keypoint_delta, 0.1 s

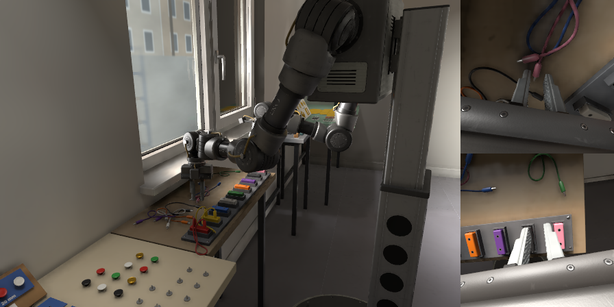R 76 388 1328, -29 95 10, 30 -1 96, 22. L -131 473 1090, -1 99 -12, 100 0 -9, 22. Base. Camera 1235, -1 27 96, 100 2 0

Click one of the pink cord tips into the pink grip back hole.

R500500500 L500507508500500495500500495 B500500500
